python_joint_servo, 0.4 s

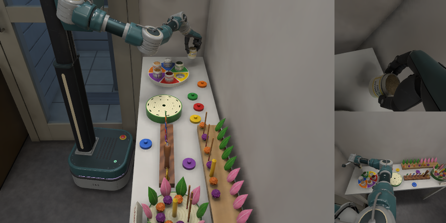R joints 69 2 -87 76 41 -60 38, 568 213 110, 9 -9 -99, 73 68 0, 42, tips 15 17 124, 24 73 125, 6 74 126, -10 43 56, -22 42 51. Torso joints 748. Base. Camera 560 -1229 841, -7 76 -64, 99 10 2
arm.servo_j([1.204, 0.027, -1.516, 1.330, 0.718, -1.050, 0.657])
arm.gripper.move(0.042)
arm.move_thumb(0.015, 0.017, 0.124)
arm.move_index(0.024, 0.073, 0.125)
arm.move_middle(0.006, 0.074, 0.126)
arm.move_ring(-0.010, 0.043, 0.056)
arm.move_little(-0.022, 0.042, 0.051)
torso.move(0.748)
base.move(0.000, 0.000, 0.000)

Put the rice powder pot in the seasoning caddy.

arm.servo_j([1.190, 0.186, -1.489, 1.626, 0.590, -1.332, 0.990])
arm.gripper.move(0.028)
arm.move_thumb(0.015, 0.035, 0.121)
arm.move_index(0.023, 0.065, 0.123)
arm.move_middle(0.006, 0.065, 0.123)
arm.move_little(-0.021, 0.041, 0.051)
